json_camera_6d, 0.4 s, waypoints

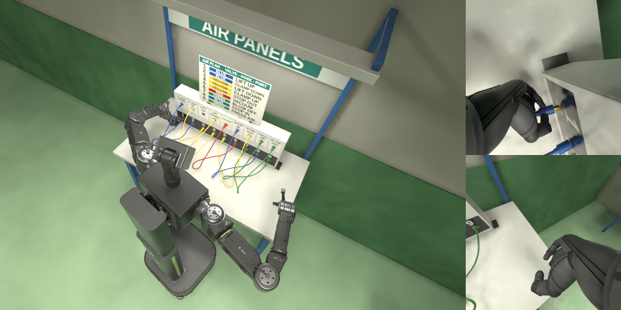R 232 253 1281, -49 5 87, 85 21 48, 14, tips 14 21 91, 14 58 91, 6 37 63, -8 34 56, -17 33 50. L -368 -241 1782, 89 20 41, 45 -35 -82, 3, tips 12 -27 91, 15 -48 93, 5 -38 53, -8 -36 46, -19 -36 43. Base. Camera 2212, 10 -58 -81
{"right": {"position": [0.232, 0.253, 1.281], "rotation": [0.162, -0.976, 0.147, 0.854, 0.214, 0.475], "gripper": 0.014, "thumb": [0.014, 0.021, 0.091], "index": [0.014, 0.058, 0.091], "middle": [0.006, 0.037, 0.063], "ring": [-0.008, 0.034, 0.056], "little": [-0.017, 0.033, 0.050]}, "left": {"position": [-0.368, -0.241, 1.782], "rotation": [0.024, -0.916, 0.401, 0.453, -0.347, -0.821], "gripper": 0.003, "thumb": [0.012, -0.027, 0.091], "index": [0.015, -0.048, 0.093], "middle": [0.005, -0.038, 0.053], "ring": [-0.008, -0.036, 0.046], "little": [-0.019, -0.036, 0.043]}, "base": [0.000, 0.000, 0.000]}

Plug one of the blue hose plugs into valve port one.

{"right": {"position": [0.232, 0.252, 1.282], "rotation": [0.162, -0.976, 0.148, 0.854, 0.214, 0.475], "gripper": 0.014, "thumb": [0.014, 0.021, 0.090], "index": [0.014, 0.058, 0.091], "middle": [0.006, 0.037, 0.063], "ring": [-0.008, 0.034, 0.055], "little": [-0.018, 0.033, 0.050]}, "left": {"position": [-0.366, -0.242, 1.783], "rotation": [0.024, -0.916, 0.401, 0.452, -0.348, -0.821], "gripper": 0.000, "thumb": [0.018, -0.051, 0.075], "index": [0.021, -0.025, 0.075], "middle": [0.006, -0.038, 0.053], "ring": [-0.009, -0.037, 0.046], "little": [-0.018, -0.035, 0.043]}, "base": [0.000, 0.000, 0.000]}
